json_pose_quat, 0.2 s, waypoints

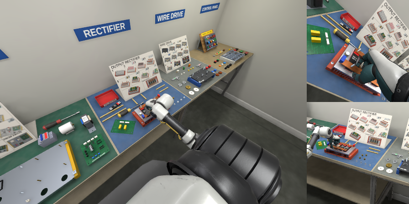R 423 -331 74, 4 0 -100, 100 1 4, 12, tips 15 28 124, 15 67 126, 6 43 74, -10 40 66, -21 39 59. Base. Head -39 48. Camera 51 -55 698, 52 -42 -75, -63 -77 0
{"arm": {"position": [0.423, -0.331, 0.074], "rotation": [0.013, 0.703, 0.711, 0.012], "gripper": 0.012, "thumb": [0.015, 0.028, 0.124], "index": [0.015, 0.067, 0.126], "middle": [0.006, 0.043, 0.074], "ring": [-0.010, 0.040, 0.066], "little": [-0.021, 0.039, 0.059]}, "base": [0.000, 0.000, 0.000], "head": [-0.685, 0.838]}

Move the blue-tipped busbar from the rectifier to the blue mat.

{"arm": {"gripper": 0.006, "thumb": [0.015, 0.032, 0.124], "index": [0.015, 0.061, 0.126], "middle": [0.007, 0.043, 0.074], "ring": [-0.010, 0.040, 0.065]}}
